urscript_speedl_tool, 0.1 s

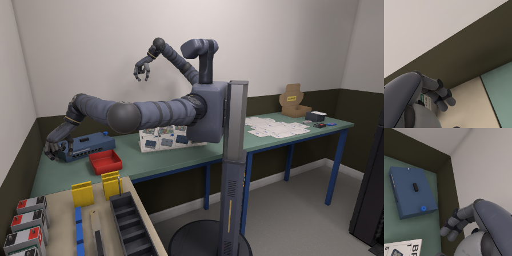R -293 128 1343, 1 100 -1, -100 1 1, 24, tips 15 27 124, 24 66 125, 7 66 125, -10 40 66, -21 39 59. L -505 372 792, 3 100 4, 77 -5 64, 30, tips 15 -24 124, 24 -70 125, 6 -70 125, -10 -40 66, -21 -39 59. Base. Camera 547, 0 31 95, 100 -1 0

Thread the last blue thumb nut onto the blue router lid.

speedl(in_tool([0.000, 0.000, 0.000, 0.00, 0.00, 0.00]), a=5) # right
rq_move(191) # right
set_thumb([0.000, 0.000, 0.000]) # right
set_index([0.000, 0.000, 0.000]) # right
set_middle([0.000, 0.000, 0.000]) # right
set_ring([0.000, 0.000, 0.000]) # right
set_little([0.000, 0.000, 0.000]) # right
speedl(in_tool([0.000, 0.000, 0.000, 0.00, 0.00, 0.00]), a=5) # left
rq_move(175) # left
set_thumb([0.000, 0.000, 0.000]) # left
set_index([0.000, 0.000, 0.000]) # left
set_middle([0.000, 0.000, 0.000]) # left
set_ring([0.000, 0.000, 0.000]) # left
set_little([0.000, 0.000, 0.000]) # left
set_base([0.116, 0.000, -0.01])
